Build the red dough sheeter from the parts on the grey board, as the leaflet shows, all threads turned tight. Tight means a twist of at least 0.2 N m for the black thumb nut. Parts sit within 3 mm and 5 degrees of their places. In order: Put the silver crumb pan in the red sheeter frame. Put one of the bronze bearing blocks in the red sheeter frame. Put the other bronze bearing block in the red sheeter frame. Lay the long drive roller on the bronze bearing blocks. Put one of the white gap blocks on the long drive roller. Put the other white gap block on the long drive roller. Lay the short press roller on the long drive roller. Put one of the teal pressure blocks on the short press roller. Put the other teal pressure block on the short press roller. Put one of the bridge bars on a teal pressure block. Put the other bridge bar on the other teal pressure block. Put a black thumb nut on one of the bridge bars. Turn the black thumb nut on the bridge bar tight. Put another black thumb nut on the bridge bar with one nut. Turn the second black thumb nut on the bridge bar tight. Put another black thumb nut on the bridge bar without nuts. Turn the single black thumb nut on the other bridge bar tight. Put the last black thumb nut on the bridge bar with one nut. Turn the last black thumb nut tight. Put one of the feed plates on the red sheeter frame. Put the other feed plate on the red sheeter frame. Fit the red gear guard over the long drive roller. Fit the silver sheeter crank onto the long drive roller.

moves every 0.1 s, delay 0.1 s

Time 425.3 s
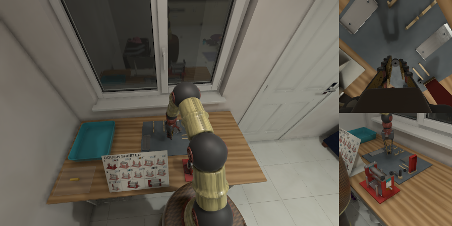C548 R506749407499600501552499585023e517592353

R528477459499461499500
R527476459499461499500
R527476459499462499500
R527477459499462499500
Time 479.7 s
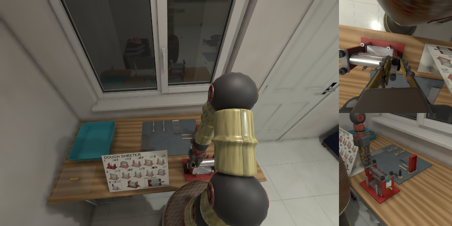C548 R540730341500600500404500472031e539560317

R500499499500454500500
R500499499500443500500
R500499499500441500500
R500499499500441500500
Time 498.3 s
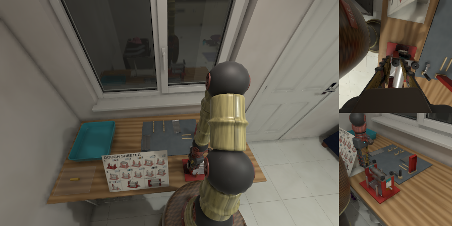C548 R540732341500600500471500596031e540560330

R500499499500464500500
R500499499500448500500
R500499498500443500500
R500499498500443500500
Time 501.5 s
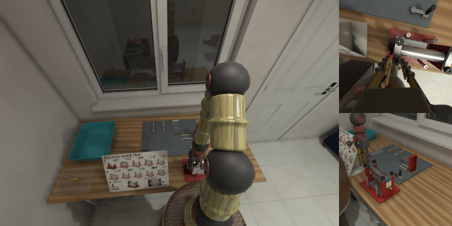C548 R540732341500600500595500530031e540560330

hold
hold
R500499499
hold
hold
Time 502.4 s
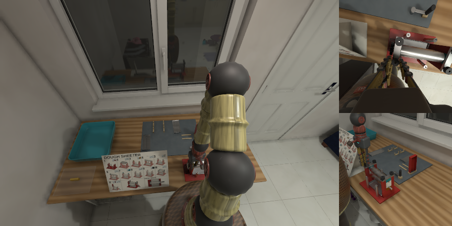C548 R540732341500600500595500530023e539560330

R499498499500502500500
R499498499500520500500
R499498499500542500500
R499498499500555500500
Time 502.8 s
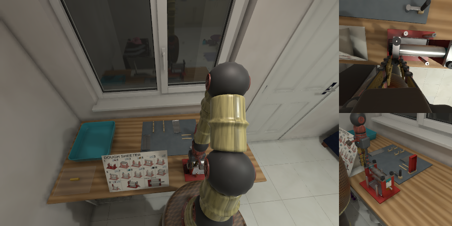C548 R540732341500600499600500510023e539560330

R499498499500558500500
R500498499500558499500
R500498499500558499500
R500498499501558499500
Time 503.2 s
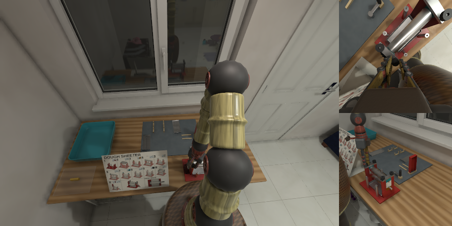C548 R540732340500600499564499423023e540560332

R500498499501558499500e499501502
R501498498501557499500e498500503
R501498498501557500500e499500501
R501498498501558500500e499500503
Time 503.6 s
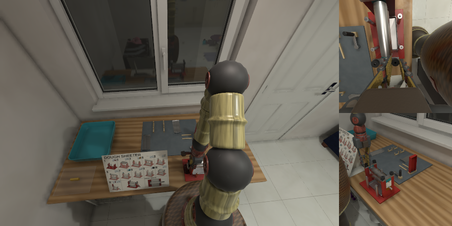C548 R540732341500600499494499400023e540560331

R501498498501558499500e498500504
R501498497501558499500e498500504
R501498497500556499500e498500504
R501498497500538499500e498500505
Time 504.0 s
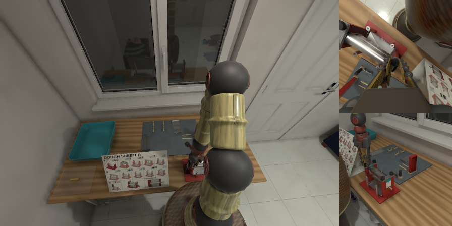C548 R540732341500600499414500448023e540560330

R501498497500515499500e498500504
Re498500503
Re497500503
hold
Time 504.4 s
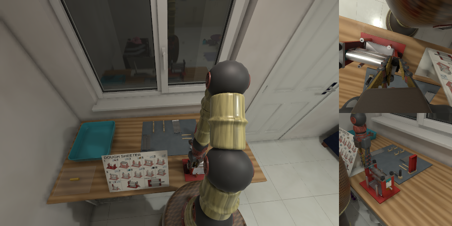C548 R541732341500600499408500461023e540559330

hold
R500498497500521499500
R500498497500543499500
R500498497500552499500
R500498496500552499500
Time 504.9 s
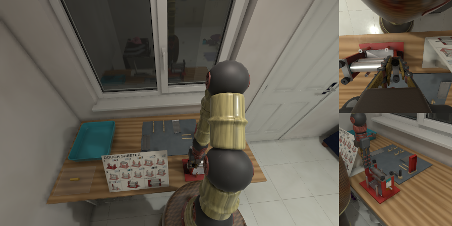C548 R540732341500600499400500501023e540560331

R500498496500552499500
R500498497500549499500
R499498497500531500500
hold
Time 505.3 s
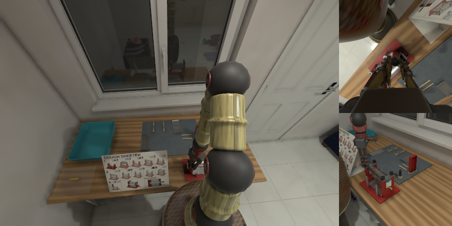C548 R541732341500600500427500568023e540560330

R499498497
hold
R499498497500499500510
R499498497500499500508
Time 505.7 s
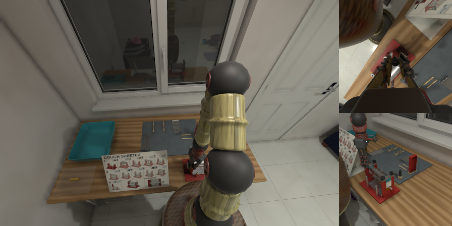C548 R540732341500600500430500571023e539560330

hold
hold
hold
hold
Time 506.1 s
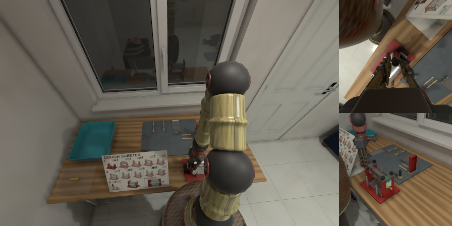C548 R540732341500600500429500571031e539559330

R500500499500496500500
R500500499500477500500
R500499499500457500500
R500498498500447500500
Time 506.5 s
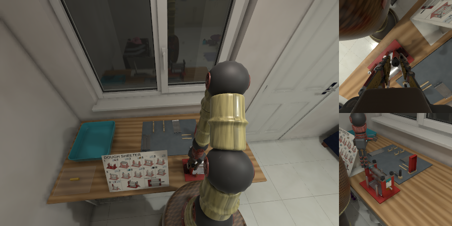C548 R540732341500600499415500553031e539560330

R500499498500445500500
R500499498500445500500
R500499498500446500500
R500499498500446500500
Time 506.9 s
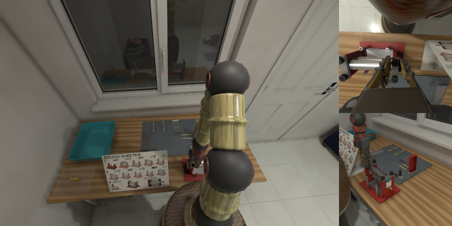C548 R540732341500600499404500474031e539559331

R500499498500446500500
R500499499500446500500
R500499499500447500500
R500499498499447500500
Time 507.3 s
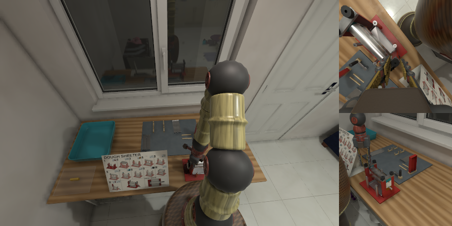C548 R540732341501600500453500412031e539559331

R500499498499446500500
R500500499500446500500
R500499498500446501500
R500499498500446501500
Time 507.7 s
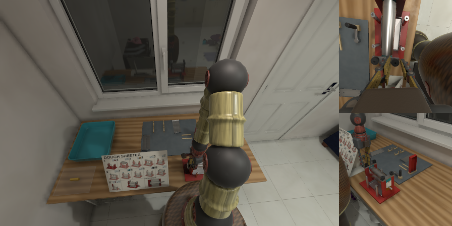C548 R540732340501600499532499405031e539559332

R500499498500446500500
R500499498500446500500
R500499499500450500500
R500499499500469500500e498501503
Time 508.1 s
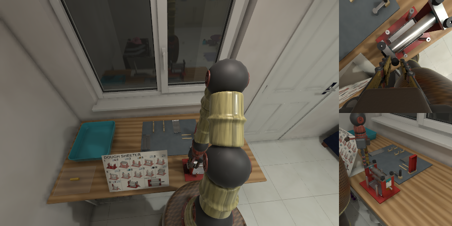C548 R540732341500600499591500458031e540559333

hold
R500499499500499499500
hold
hold
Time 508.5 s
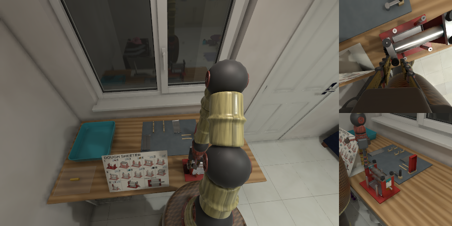C548 R540733340500600499597500475031e540560333

R500498499500501500469
hold
hold
hold
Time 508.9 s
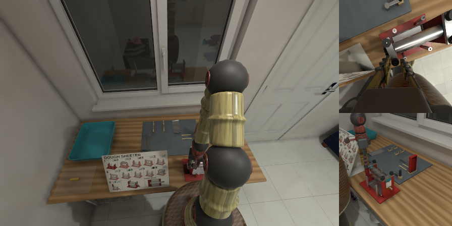C548 R540733341500600499597500474031e540560333

hold
hold
hold
hold
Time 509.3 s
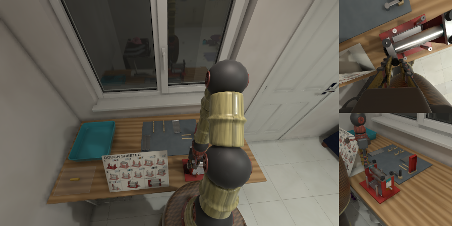C548 R540733341500600499597500474024e540560333

hold
hold
R500499499500501500500
R500499499500510500500
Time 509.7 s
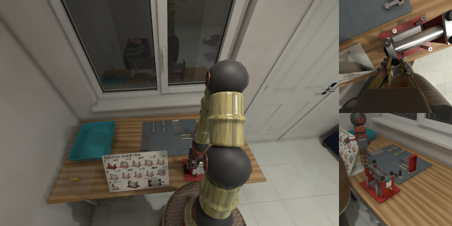C548 R540733340500600499597500474023e540560333

R500499499500519500500
R500499499500523501500
R500499499500524501500
R500499499501529500500
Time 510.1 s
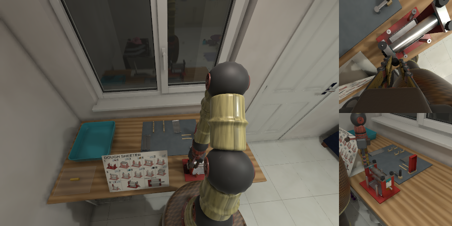C548 R540733341500600499586499449023e540560331

R500499499500541500500
R501499499500552500500
R501499499500556500500e500501505
R501499499500555499500e500501508
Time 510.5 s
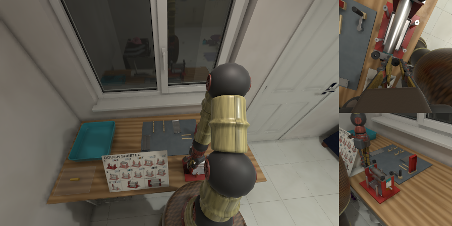C548 R540733341499600499538499408023e540560329

R501499499500555499500e499501507
R501499498499555499500e499501508
R501499498499555499500e499501507
R501499498499555499500e499501507
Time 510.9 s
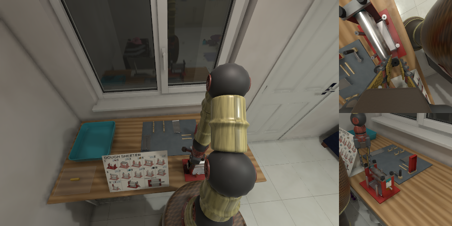C548 R540733341499600499459499409023e540561330

R501499498499556499500e499501507
R501499497499555499500e499501507
R501499497499536499500e499501506
R501499497499514500500e500500523
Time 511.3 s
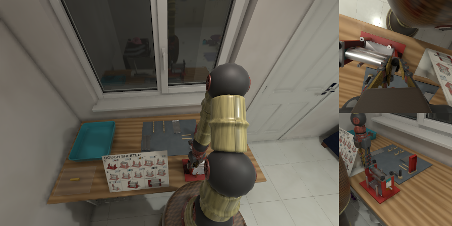C548 R540733341499600499406499466023e540561329

Re498500514
Re500500520
Re500500517
Re500500517
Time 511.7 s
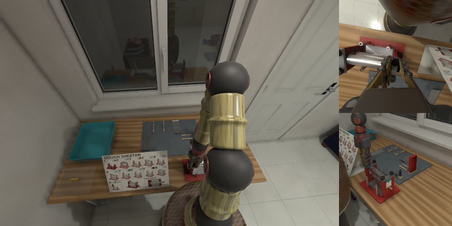C548 R541733341500600499404499471023e540560331

hold
hold
R500499498500500500500
hold
hold
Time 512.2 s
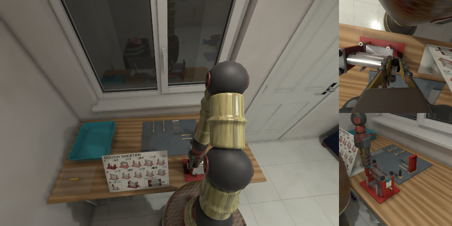C548 R540733341500600499404499472023e540560331

hold
R500499499500500500500
hold
hold
hold
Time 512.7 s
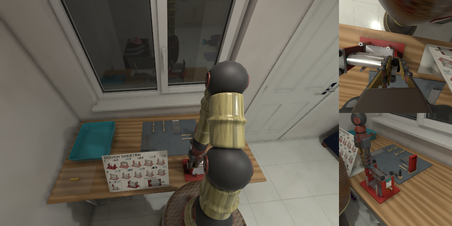C548 R540733341500600499404499472023e540560332

hold
R500499498500500500510
R500499498500500500508
hold
hold
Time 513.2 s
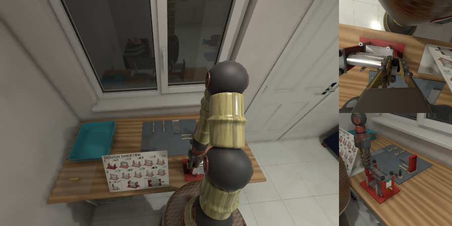C548 R540733341500600499404499472023e540560332

hold
hold
hold
hold
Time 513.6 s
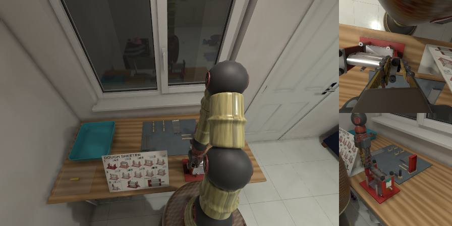C548 R540733341500600498404499472031e540560332

R500499498501488500500
R500499497501470500500
R501499497500458501500
R500499497500454501500
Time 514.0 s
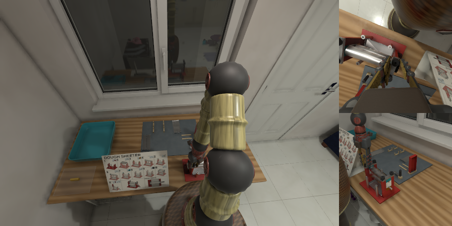C548 R540733341500600499416499445031e540560331

R500499499501453500500
R500499498500453500500
R500499498500464500500
R500499500500483500500
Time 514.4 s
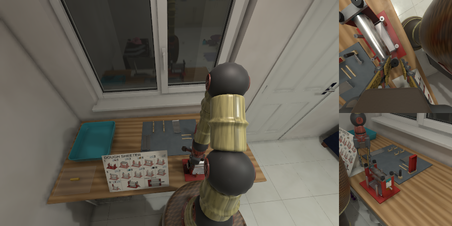C548 R540733341500600499470499405031e540560330

Re500501494
Re500502494
Re500502493
Re500502495
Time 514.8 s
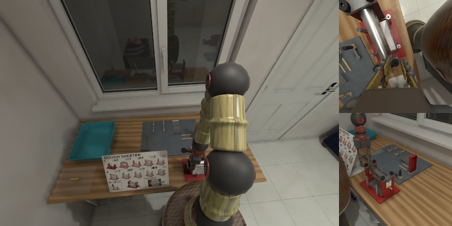C548 R540733341500600499478499403031e540561330

Re500501495
Re500501495
Re500501495
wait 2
R500499498500492500500
R500499499501478500500
